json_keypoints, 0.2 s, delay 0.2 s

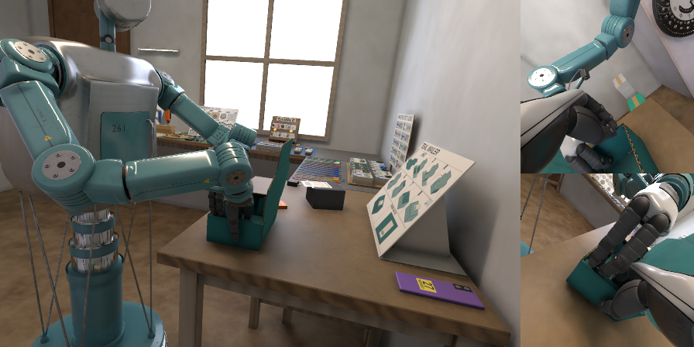R 530 -102 834, 0 0 -100, -1 100 0, 6, tips 15 44 123, 21 64 125, 4 65 124. L 471 -92 887, 3 -24 -97, -11 96 -25, 0, tips 15 -43 124, 22 -53 125, 4 -51 125. Base. Camera 743 -734 1152, -25 94 -23, 96 28 8
{"right": {"points": [529.4, -102.1, 953.5, 529.6, -114.9, 833.6, 529.4, -89.4, 833.5], "thumb": [15.2, 44.0, 122.9], "index": [21.3, 64.2, 124.5], "middle": [4.1, 64.9, 123.6]}, "left": {"points": [468.0, -63.0, 1003.2, 470.1, -82.6, 884.5, 472.2, -101.9, 889.4], "thumb": [14.6, -43.2, 123.7], "index": [22.0, -52.7, 125.3], "middle": [3.8, -50.8, 124.8]}, "base": [0.0, 0.0, 0.000]}

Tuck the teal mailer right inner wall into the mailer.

{"right": {"points": [529.6, -102.0, 951.8, 529.7, -112.5, 831.8, 529.5, -92.0, 831.8], "thumb": [14.5, 50.2, 120.6], "index": [21.3, 60.6, 123.6], "middle": [4.2, 61.2, 122.0]}, "left": {"points": [468.3, -62.0, 988.0, 470.2, -81.2, 869.1, 472.3, -100.5, 873.9], "thumb": [15.6, -50.1, 121.7], "index": [20.8, -47.7, 124.3], "middle": [4.9, -50.3, 124.2]}}
